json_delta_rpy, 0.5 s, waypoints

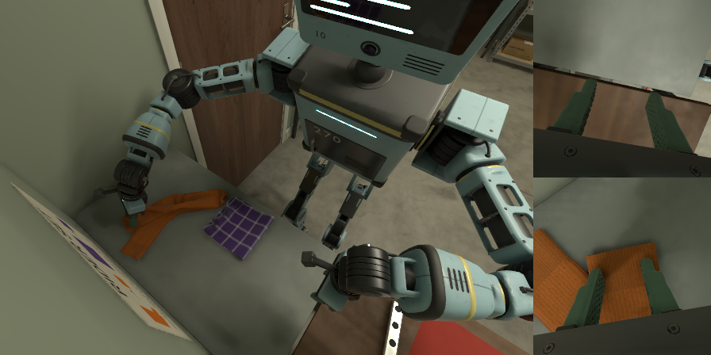R 633 -466 823, 37 -12 -92, -31 -95 0, 39. L 482 156 968, 0 -20 -98, -100 -1 1, 53. Base. Camera 694 129 1617, -48 -34 -81, -59 81 2

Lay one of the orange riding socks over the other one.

{"right": {"position": {"x": -0.1, "y": -0.1, "z": -8.7}, "rotation": {"roll": 0.0, "pitch": -0.1, "yaw": 0.0}, "grip": 0.35}, "left": {"position": {"x": -0.2, "y": 0.1, "z": -0.1}}}
